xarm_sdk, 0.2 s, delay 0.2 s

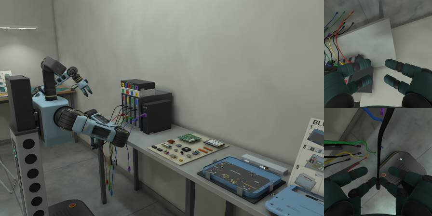R 305 -29 690, 16 -3 -99, -72 -68 -9, 36, tips 19 -26 111, 19 26 111, -19 8 128, -19 -9 129. L 418 335 960, 49 -18 -85, 34 94 0, 23, tips 19 20 109, 19 -20 109, -19 -19 109, -19 20 109. Base. Camera -317 -1495 1324, 60 77 -24, 79 -62 -1
right.set_servo_cartesian([305.3, -28.6, 689.9, -174.5, -7.8, -47.4])
right.set_gripper_position(277)
right.move_thumb(18.6, -26.2, 110.6)
right.move_index(18.6, 26.4, 110.7)
right.move_middle(-18.6, 8.5, 128.2)
right.move_ring(-18.6, -8.8, 128.7)
left.set_servo_cartesian([418.3, 335.2, 960.0, -180.0, 31.3, 159.9])
left.set_gripper_position(177)
left.move_thumb(18.6, 19.7, 109.2)
left.move_index(18.6, -19.8, 109.4)
left.move_middle(-18.6, -19.4, 109.0)
left.move_ring(-18.6, 19.6, 109.4)
base.move(0.0, 0.0, 0.0)

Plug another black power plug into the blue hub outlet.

right.set_servo_cartesian([271.1, -25.0, 787.7, -191.8, -6.0, -72.2])
right.set_gripper_position(278)
right.move_thumb(18.5, -26.3, 110.6)
right.move_index(18.6, 26.6, 110.8)
right.move_middle(-18.6, -9.6, 118.3)
right.move_ring(-18.6, 9.8, 118.1)
left.set_servo_cartesian([418.3, 334.9, 960.3, -180.0, 31.3, 159.8])
left.move_thumb(18.6, 20.0, 109.1)
left.move_index(18.6, -19.8, 109.6)
left.move_middle(-18.6, -19.8, 109.2)
left.move_ring(-18.6, 19.8, 109.4)
base.move(0.2, -0.1, 0.0)
